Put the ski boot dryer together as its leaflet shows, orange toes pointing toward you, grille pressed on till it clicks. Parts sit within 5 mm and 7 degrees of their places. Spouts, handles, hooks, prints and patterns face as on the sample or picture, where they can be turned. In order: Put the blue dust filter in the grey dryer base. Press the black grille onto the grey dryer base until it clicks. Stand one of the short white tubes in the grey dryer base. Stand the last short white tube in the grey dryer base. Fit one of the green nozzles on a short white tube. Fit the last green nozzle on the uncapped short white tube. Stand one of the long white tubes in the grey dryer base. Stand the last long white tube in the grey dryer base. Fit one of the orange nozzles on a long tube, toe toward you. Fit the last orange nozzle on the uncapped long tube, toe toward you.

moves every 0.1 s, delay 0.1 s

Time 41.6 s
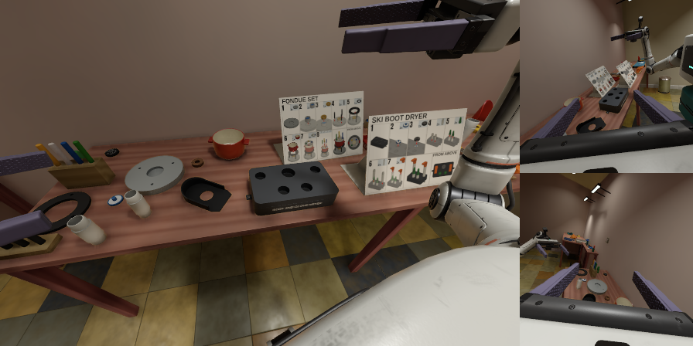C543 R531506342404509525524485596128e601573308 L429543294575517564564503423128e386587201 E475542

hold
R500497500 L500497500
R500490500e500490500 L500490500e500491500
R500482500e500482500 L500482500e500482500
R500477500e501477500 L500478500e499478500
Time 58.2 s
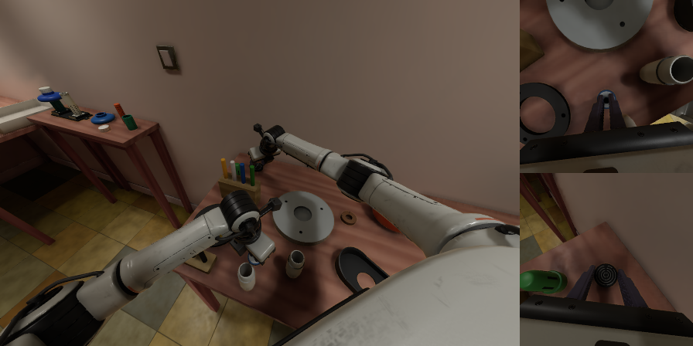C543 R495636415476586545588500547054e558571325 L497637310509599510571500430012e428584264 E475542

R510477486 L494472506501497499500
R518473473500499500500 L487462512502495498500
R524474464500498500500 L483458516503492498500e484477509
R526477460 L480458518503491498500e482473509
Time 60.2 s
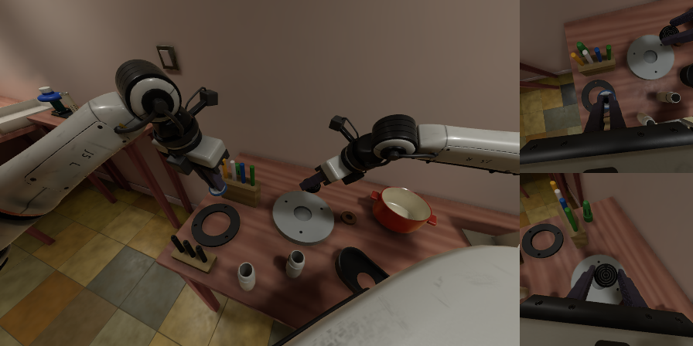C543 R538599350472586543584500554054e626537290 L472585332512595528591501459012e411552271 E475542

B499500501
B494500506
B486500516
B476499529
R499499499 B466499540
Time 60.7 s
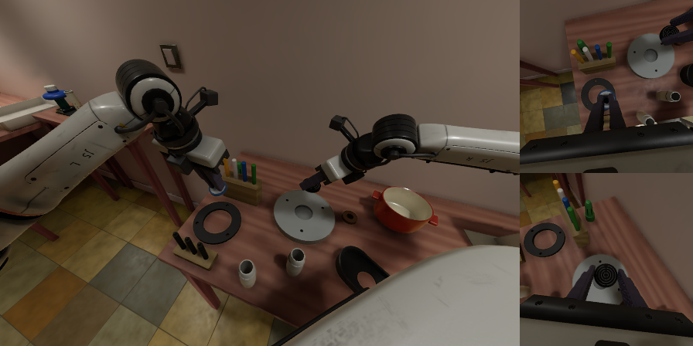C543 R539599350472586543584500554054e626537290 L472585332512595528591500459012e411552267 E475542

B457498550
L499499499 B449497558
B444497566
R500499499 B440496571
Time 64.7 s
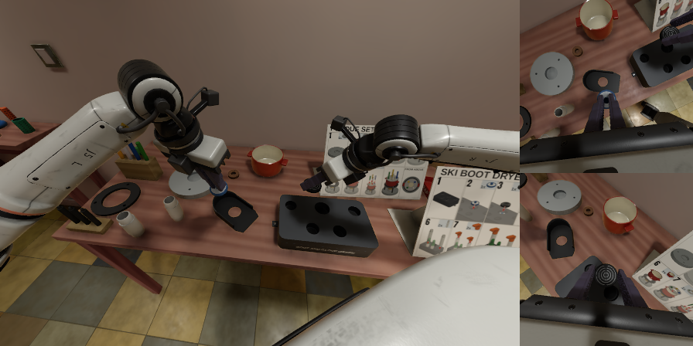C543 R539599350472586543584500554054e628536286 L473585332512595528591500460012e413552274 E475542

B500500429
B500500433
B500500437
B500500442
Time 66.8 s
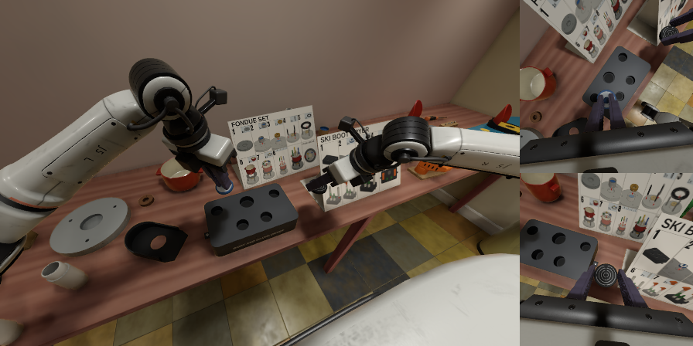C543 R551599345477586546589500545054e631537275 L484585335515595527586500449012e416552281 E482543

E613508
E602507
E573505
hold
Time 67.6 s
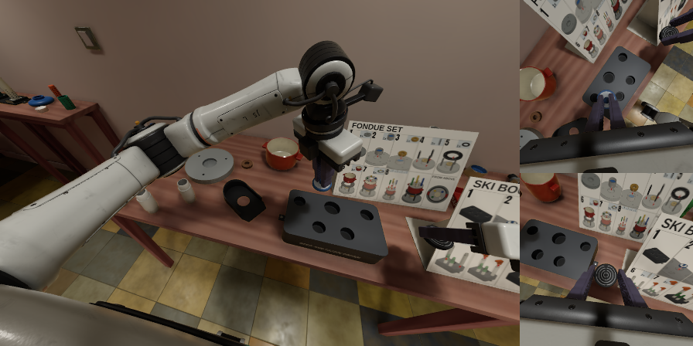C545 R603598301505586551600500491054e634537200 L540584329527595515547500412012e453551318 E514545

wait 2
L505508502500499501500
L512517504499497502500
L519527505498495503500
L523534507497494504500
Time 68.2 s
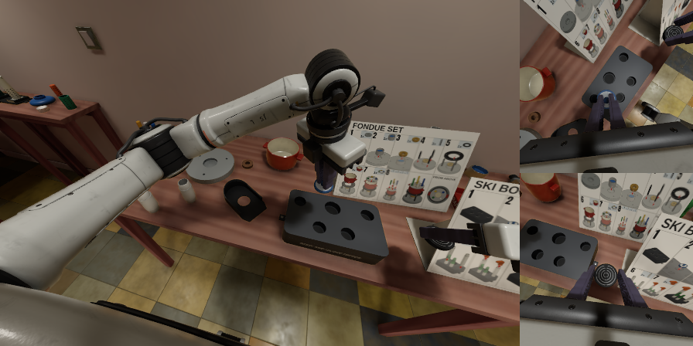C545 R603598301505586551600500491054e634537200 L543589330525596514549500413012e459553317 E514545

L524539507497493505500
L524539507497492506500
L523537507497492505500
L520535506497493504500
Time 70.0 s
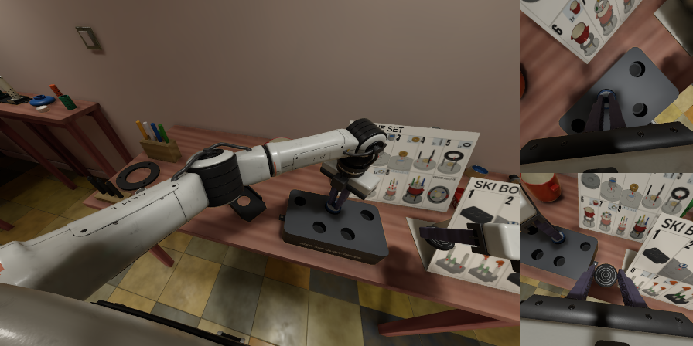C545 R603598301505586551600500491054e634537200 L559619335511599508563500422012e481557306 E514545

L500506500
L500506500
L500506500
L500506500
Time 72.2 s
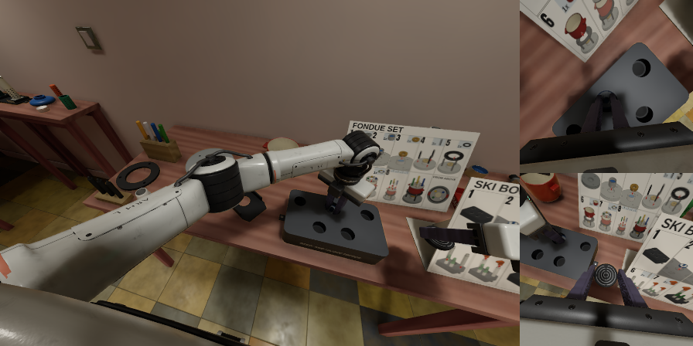C545 R603598301505586551600500491054e634537200 L559626335511599508563500422018e481560306 E514545

hold
hold
R497501502 L500497500
R488503510 L500488500
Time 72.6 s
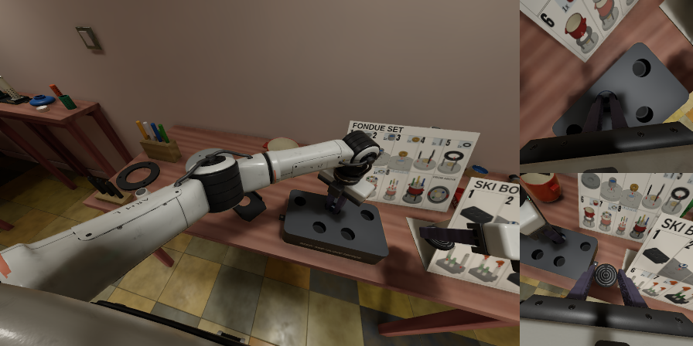C545 R602599302505586551600500491054e634537201 L559625335511599508563500422016e481560306 E514545

R477505519 L496477501500499500500
R467508528500499500500 L485468503501496499500
R460510533 L473466505502492498540
R457511534500499500500 L461473507502490498540
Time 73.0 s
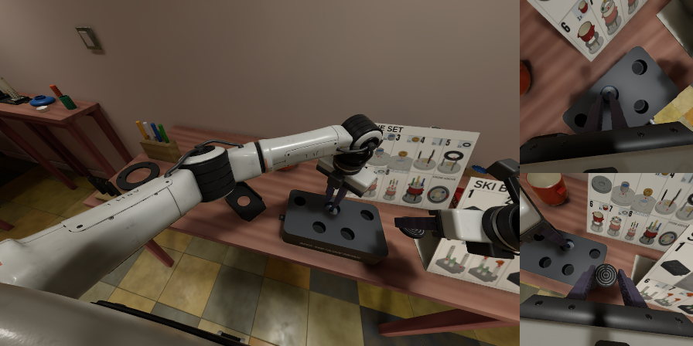C545 R589602313504586551600500492054e633557221 L553613336512599511568500427016e473556311 E514545

R458511534 L454481508501490498540
R458513534500498500500 L450487508501489498538
R458515533 L448490509502488499500
R460517532501498500500e472517541 L447492509502487499500e453508505
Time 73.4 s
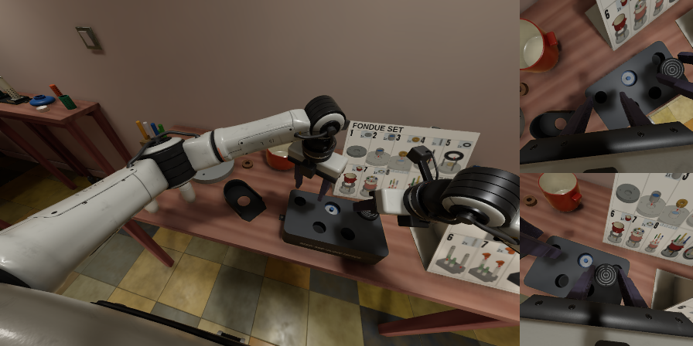C545 R570608328503586550600500494054e621571245 L532606340513598517579500439064e451558317 E514545

R465518528 L448494509502486498500
R476518519 L448496509503486498500
R486515510 L447497509503486499500
R494508504 L447497509503486499500
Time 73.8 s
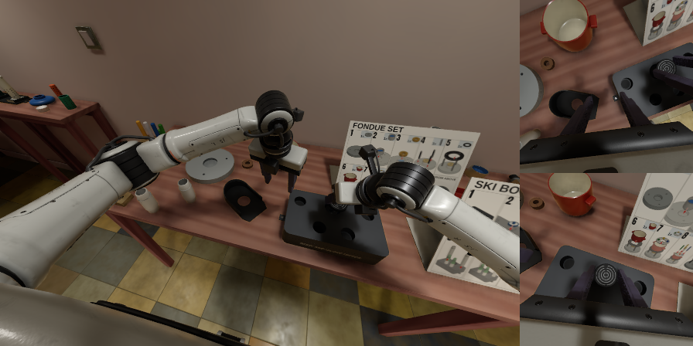C545 R559615336503586551600500495054e613576255 L509603344512596524590499457064e430561316 E514545

R499502501 L448497509503486499500
L447498509503486500500
L447499509503485500500
L447499509503486500500
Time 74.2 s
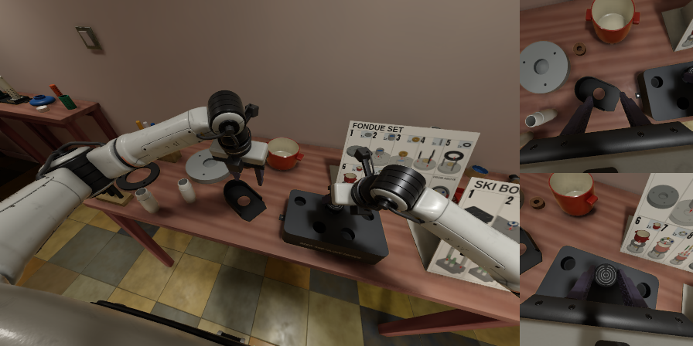C545 R559616337503586551600500495054e612577255 L485602348508595531597499478064e410561311 E514545

L447499510504487500500
L447500510504487500500
L448501509503487500500
L448502508503488500500
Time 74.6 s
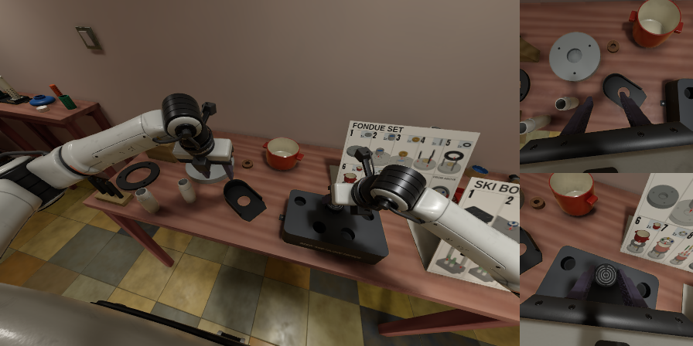C545 R559616337502586551600500495054e613577255 L462602352502593537600499497064e393559301 E514545

L448503508503489500500
L448505508503490501500
L454508508502491501500
L467511506502493501500
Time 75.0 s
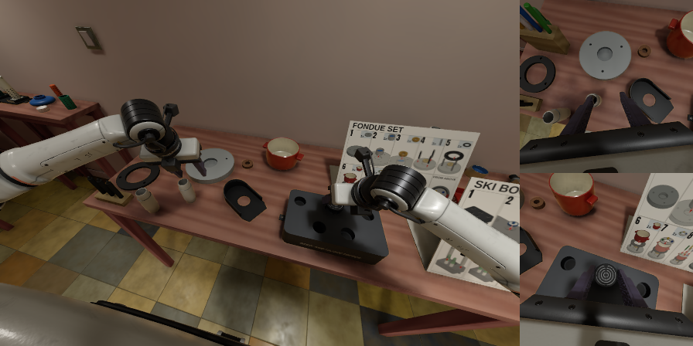C545 R559616337502586551600500495054e613577255 L440604355495591541599499513064e380555289 E514545

L480511503
L491507501
L498502500500499500500
hold
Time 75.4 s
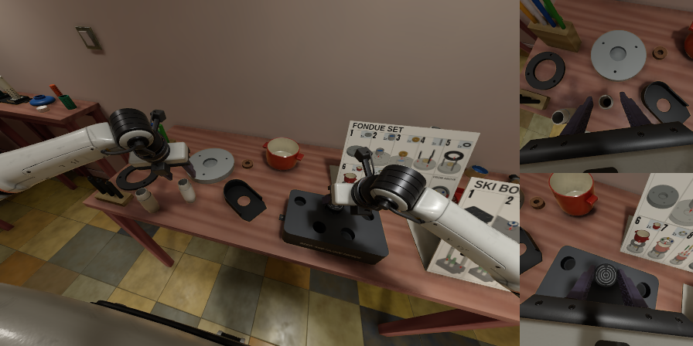C545 R559616337503586551600500495054e613577255 L435608356493591542599500516064e377554286 E514545

L501500500
hold
hold
L498508501
L496518502
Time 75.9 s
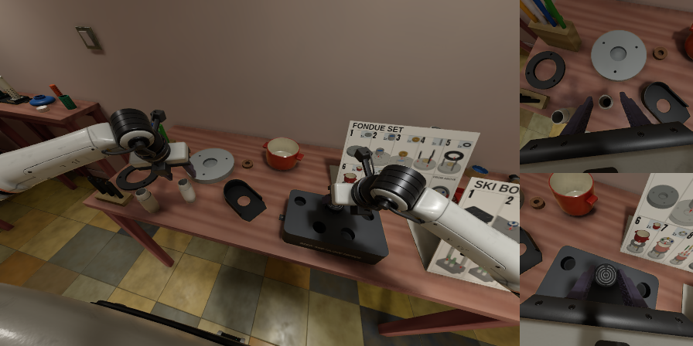C545 R559616337503586551600500495054e612577255 L435608356493591542599500516064e377555285 E514545

L495524502
L497525501
L499522500
L501518500
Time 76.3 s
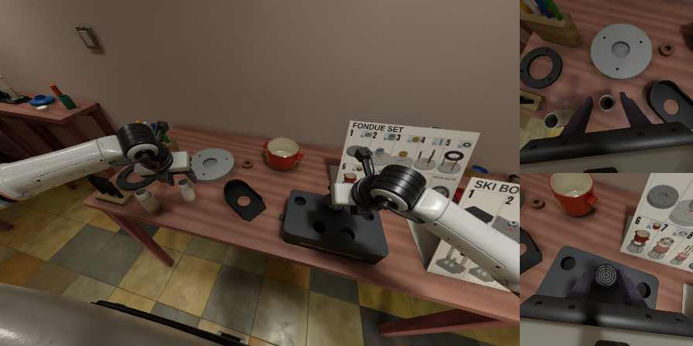C545 R559616337503586551600500495054e612577255 L433618357493591542599500517064e377557284 E514545

L501515500
L500515500
L500515500
L500515500
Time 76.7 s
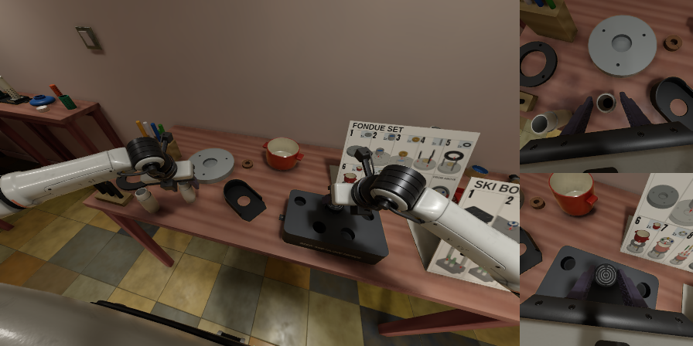C545 R559616337503586551600500495054e612577255 L433625357493591542599500516064e378559284 E514545

L500510499
L500504500
hold
hold
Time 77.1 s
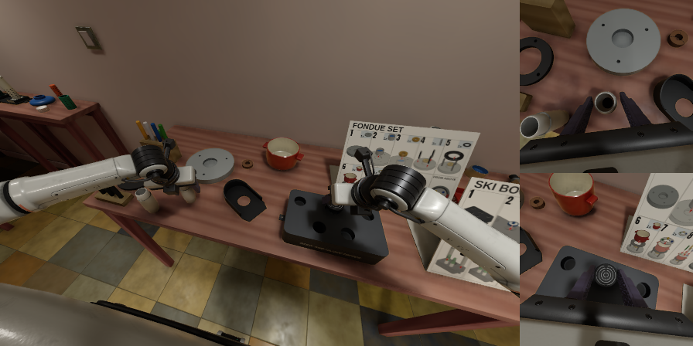C545 R559616337503586551600500495054e612577255 L433629357493591542599500516064e378560284 E514545

L500499500500500500462
hold
hold
hold
hold
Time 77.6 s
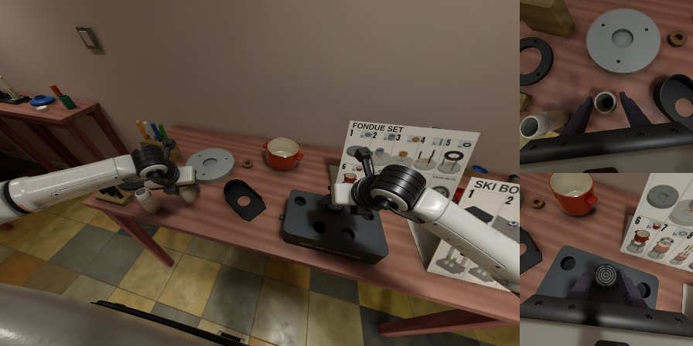C545 R559616337503586551600500495054e612577255 L433629357493591542599500516047e378560284 E514545

hold
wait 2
R500504499
R500508499
R500509499
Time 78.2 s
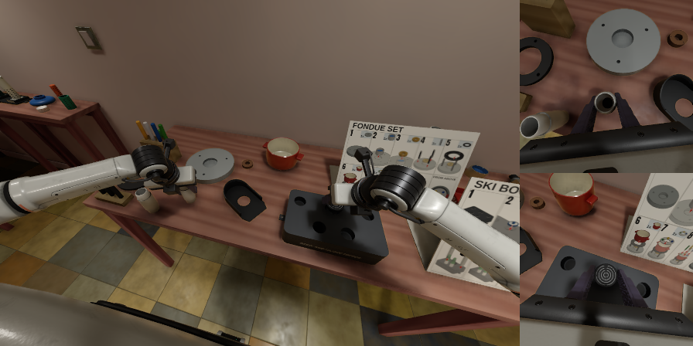C545 R559617337503586551600500495054e612577254 L433629357493591542599500516041e378560284 E514545

R500507500
R500505500
R500504499
R500503500
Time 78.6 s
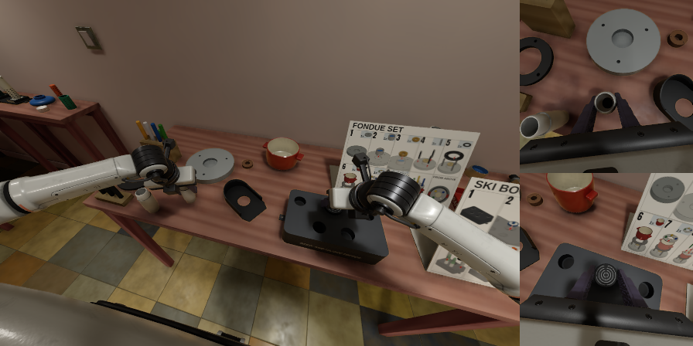C545 R559620337503586552600500495054e612578254 L433628357493591542599500516041e378560284 E514545

hold
L500501500
hold
R500504499
R500509499
R500515499
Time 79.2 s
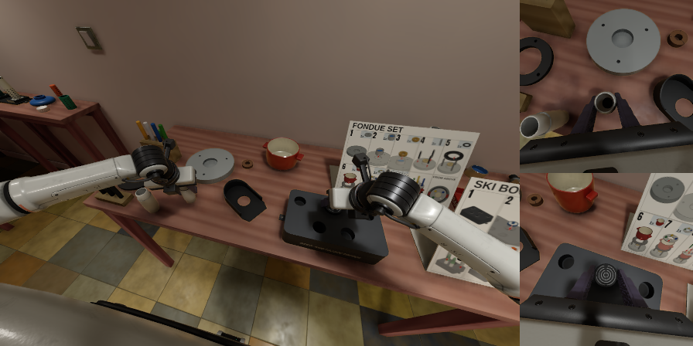C545 R559620337503585552600500495054e612578254 L433629357493591542599500516041e378560284 E514545

R500520499
R500525499
R500527499
hold
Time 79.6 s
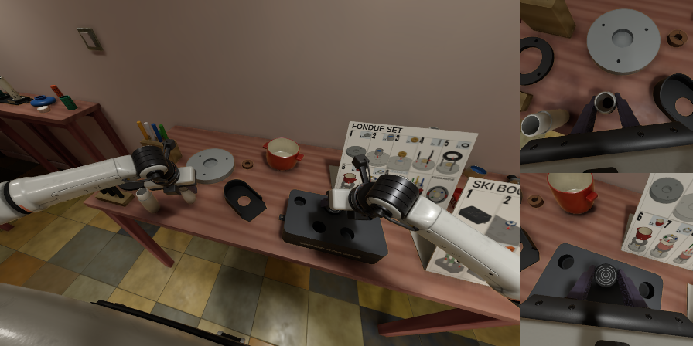C545 R559620338502584554600500495054e613579254 L433629357493590542599500516041e378560285 E514545

hold
R500514499
R500504500496500500520
R500502500
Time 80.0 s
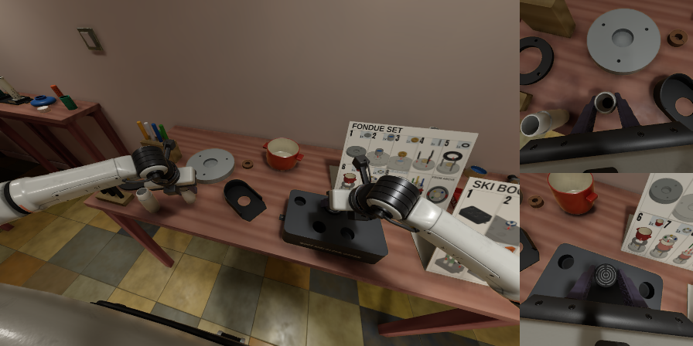C545 R559620337502585553600500495054e613578254 L433628357493590542599500516041e378560284 E514545

R500501500
hold
hold
hold
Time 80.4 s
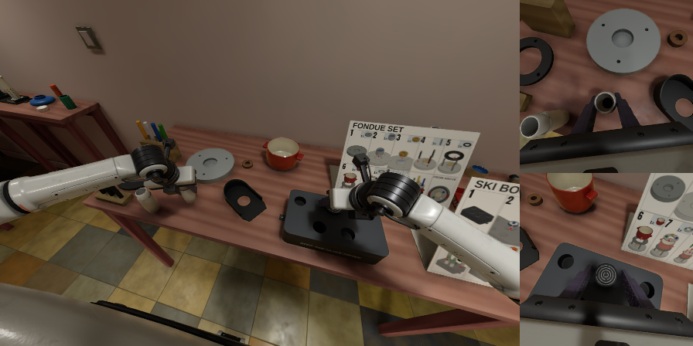C545 R559620337502586551600500495074e612578254 L433628357493591542599500516041e378560284 E514545

R499498500 L500499500
R499491500 L500494500
R502483500500499500500 L501484500500501500500
R515475500498497500500 L504469499500504500500
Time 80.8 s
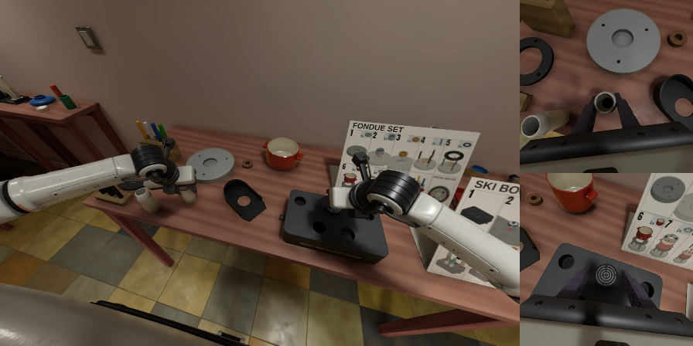C545 R559617337502586551600500495074e613577255 L433627356493591542599500516041e377559284 E514545

R529472498496496500494 L509458498500507501500
R538473497495495500500 L520456494500509501500
R542477497494494500500 L530461491499510500500e509494515
R543480497494493500500 L540471488499511500500e514499520
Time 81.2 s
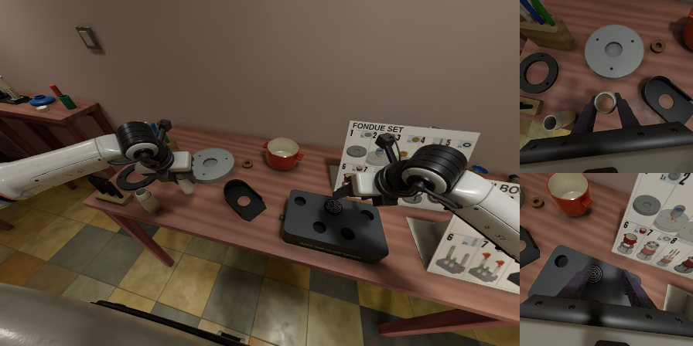C545 R572606336499589546600500502068e621568250 L440609355497590543600500505041e379555287 E514545

R541482496495494500500 L546481485500511500500
R532486497497496500500 L550490484500512500500
R521492498498498499500 L551495484500513500500
R511497500 L552499484500514500500
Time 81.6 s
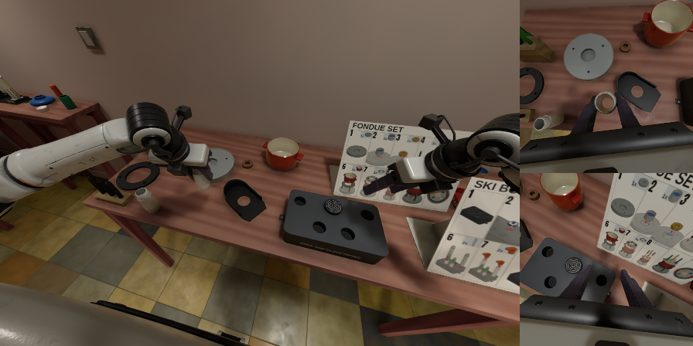C545 R587599335496592540600501510068e625562246 L460601348505591542599501487041e389559298 E514545

L552501483499514499500
R500500500 L552501483499514499500
L551500483500515499500
L551500483500515499500
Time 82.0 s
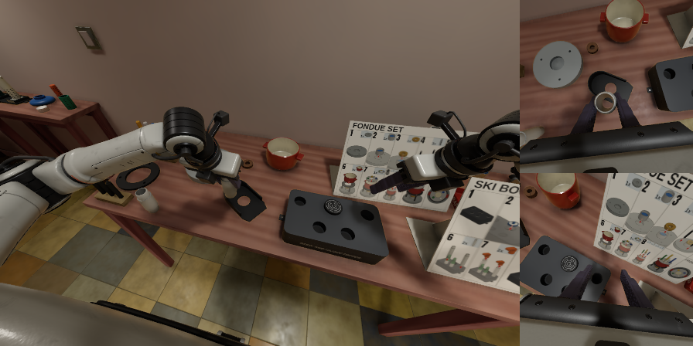C545 R589598335496592539599500510068e625561246 L483601341514591539594500466041e404563307 E514545

L552501482500514500500
L552500482500514500500
L551500483500514499500
L551500483500513499500
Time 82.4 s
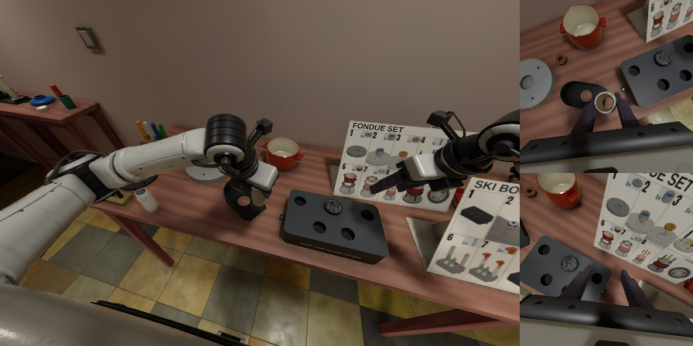C545 R589598335496592539600500510068e625562246 L506602333522591535584501446041e422565314 E514545

L551500482500513499500
L551502482500512500500
L550503483500511500500
L549507483500510499500
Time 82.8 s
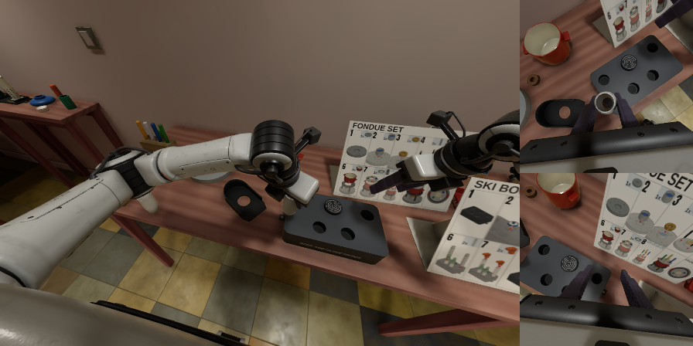C545 R589598335497592539600500510068e625562246 L528602326528591530573501432041e442565316 E514545

L545512484500509499500
L532516489500507499500
L517516494500505499500
L506511497
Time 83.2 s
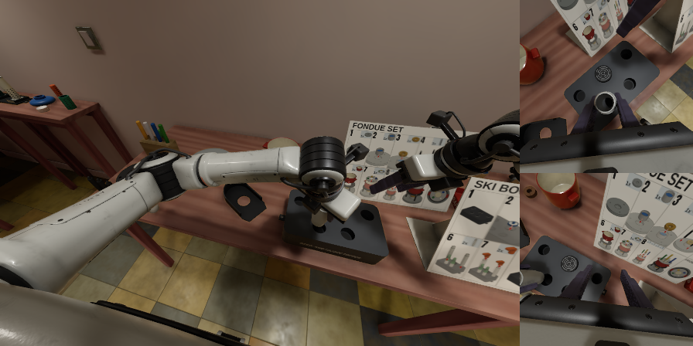C545 R589598335496592539600500510068e625562246 L545608320531591527564500423041e452566314 E514545

hold
L500500500
hold
hold
L500503500
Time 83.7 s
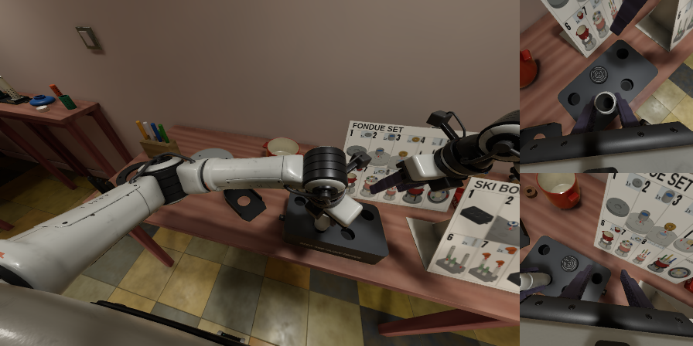C545 R589598335496592539600500510068e625562246 L546610319532591526563500422041e452567314 E514545

L499507500
L499512500
L500513500
L500508500
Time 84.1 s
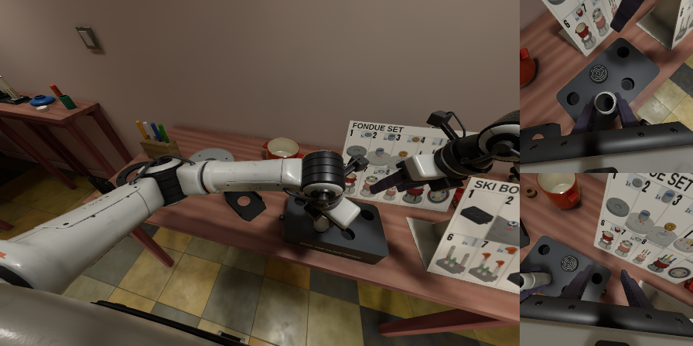C545 R589598335496592539600500510068e625562246 L546613319532591526563500422041e452569313 E514545

hold
hold
L500510500
L500516500
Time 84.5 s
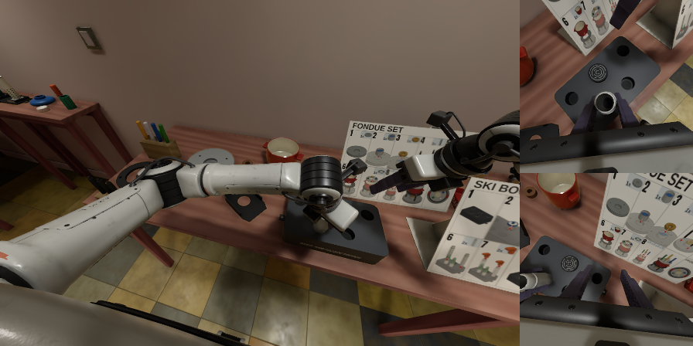C545 R589598335496592539600500510068e625562246 L546614319533591527563500422041e452569313 E514545

L500519500
L500519500
L500515501
hold
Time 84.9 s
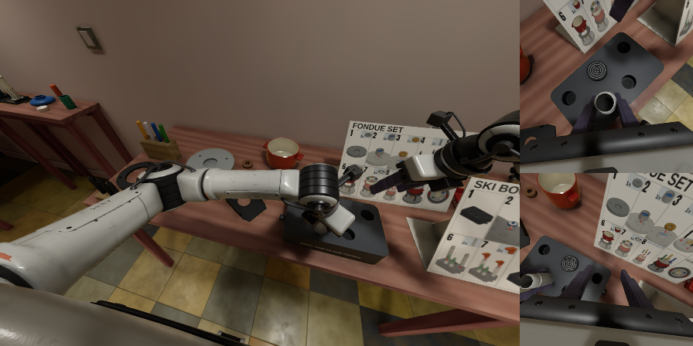C545 R589598335496592540600500510068e625562246 L546618319533591527563500422041e451571313 E514545

hold
hold
L500506500
L500502500500500501520
L500501500
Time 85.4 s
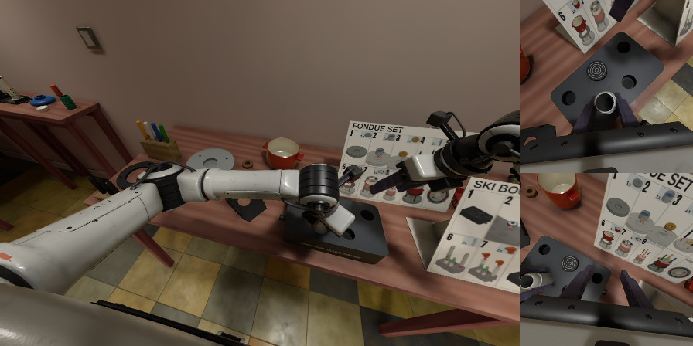C545 R589598335496592539600500510068e625562246 L546618319533591527563500422041e451571313 E514545

hold
hold
hold
hold
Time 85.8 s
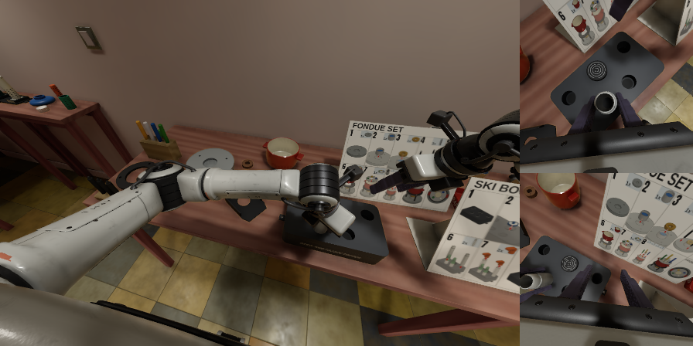C545 R589598335496592539600500510068e625561246 L546618319532591527563500422061e451571313 E514545

L500498500
L500491501
L501483501
L501473500
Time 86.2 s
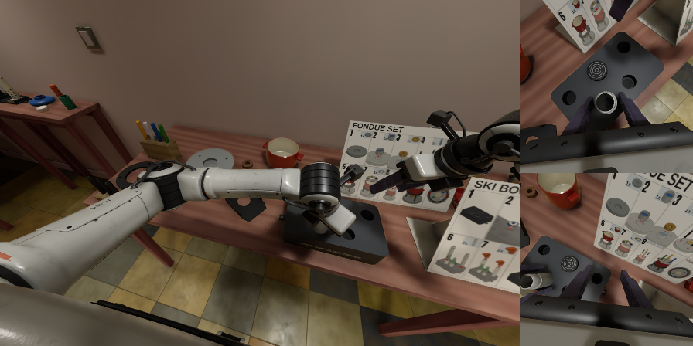C545 R589598335496592539600500510068e625562246 L546615319532591527563500422061e452569313 E514545

L500465499
L497461495500502500500
L493461489500505500504
L486470479500507500500
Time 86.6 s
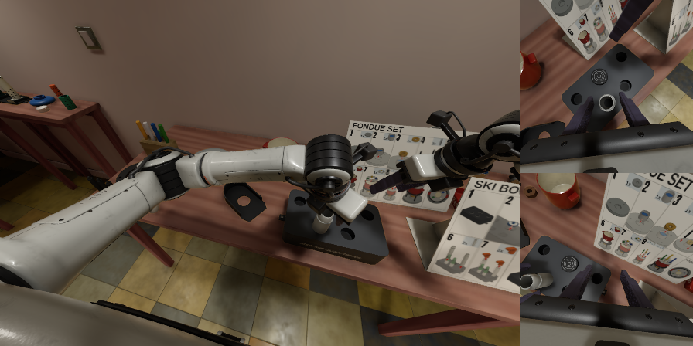C545 R589598335496592539600500510068e625562246 L545600318533591526561500421061e453561316 E514545

L480482469499508500500
L477497465499507501500
L479508468500506501500
L486514478500505500500
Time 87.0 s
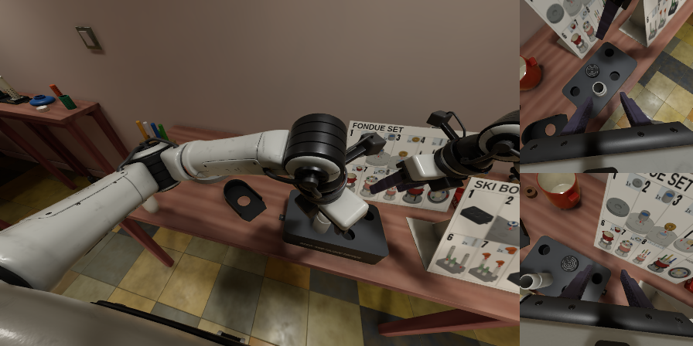C545 R589598335496592539600500510068e625562246 L537594305536591522552500415065e448562317 E514545

L493514490
L498510496
hold
hold
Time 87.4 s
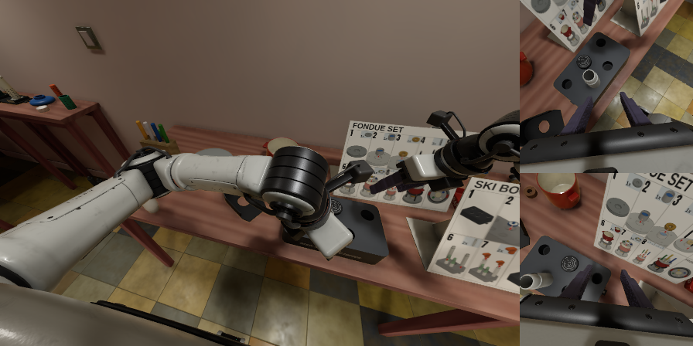C545 R589598334496592539600500510068e625562246 L534598300537591521549500413065e446564316 E514545

hold
hold
B500500506
B500500516
B500500527
